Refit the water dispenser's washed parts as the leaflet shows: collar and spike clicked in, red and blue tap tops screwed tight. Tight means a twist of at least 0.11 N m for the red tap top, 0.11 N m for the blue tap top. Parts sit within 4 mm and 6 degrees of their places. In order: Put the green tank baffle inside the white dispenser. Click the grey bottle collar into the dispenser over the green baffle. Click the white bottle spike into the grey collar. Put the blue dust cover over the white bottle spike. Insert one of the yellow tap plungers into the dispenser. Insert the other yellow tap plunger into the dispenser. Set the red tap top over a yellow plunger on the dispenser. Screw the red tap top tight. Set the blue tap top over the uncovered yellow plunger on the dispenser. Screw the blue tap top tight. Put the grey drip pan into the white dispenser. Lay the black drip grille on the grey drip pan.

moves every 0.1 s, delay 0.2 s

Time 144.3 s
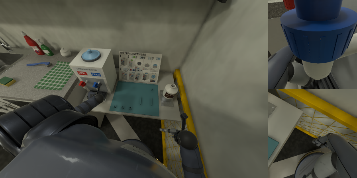C554 R557662282451581532585553496096t515488623i521606624m504606625r487607622l472604602e562631190 L413679366503582557599506486001t516466624i516443626m507456567r490459559l478460554e401614269 E528554

Lt501493498
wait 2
Lm500500501
Lt500495499i500504499
L500500500t500498500i500501500m500499500
Lt500501500i500499500m500500499
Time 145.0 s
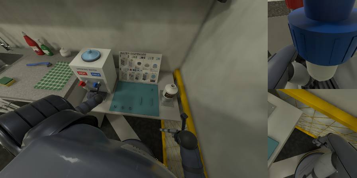C554 R557662282451581532585553496096t515488623i521606624m504606625r487607622l472604602e562631190 L413679366503582557599506486002t517466625i516442626m507456567r490459559l478460554e401614269 E528554

L500499500t500502500i500498500
Lt500504500i500497500
L500498500t500505500i499496500
L500497499t499504500i499493500m500500502r500500502l500500502
L499489494t499502500l500500503
L498482487t499500500m500500502e487489491
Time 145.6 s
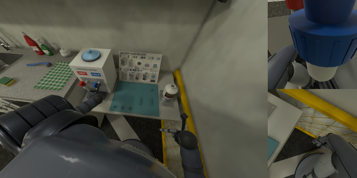C554 R557662282451581532585553496096t515488623i521606624m504606625r487607622l472604602e562631190 L413679365503582557599506486008t517471625i515439626m507456566r490459559l478460554e400614268 E528554

L498479475i500499500m500500502r500500502e483484482
L498480465t499500500l500500502e483483474
L503479461m499500502r500500502e486484472
L509477463m499500502r500500502
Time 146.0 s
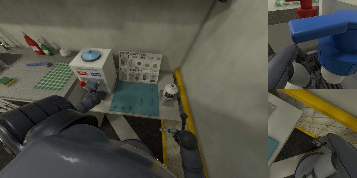C554 R557662282451581532585553496096t515488623i521606624m504606625r487607622l472604602e562631189 L412672357503582557599506486012t516472625i515434626m507456569r490459562l478460557e394608261 E528554

L514476466m500500502
L516478468i500501499m500500502r500500502l501501501
L515481473m500500502r500501502e498493484
L511486480m500500502
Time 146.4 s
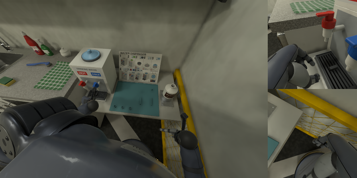C554 R557662282451581532585553496096t515488623i521606624m504606625r487607622l472604602e562631190 L416661342503582557599506486012t515472625i515434626m506456571r490459564l478460558e391603250 E528554

L506493489m500500502
hold
hold
hold
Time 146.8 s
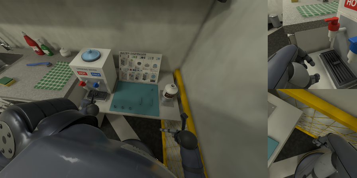C554 R557662282451581532585553496096t515488623i521606624m504606625r487607622l472604602e562631190 L420656334503582557599506486011t515472625i515435625m506457573r490460566l479461559e391601246 E528554

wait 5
L500499500
hold
hold
hold
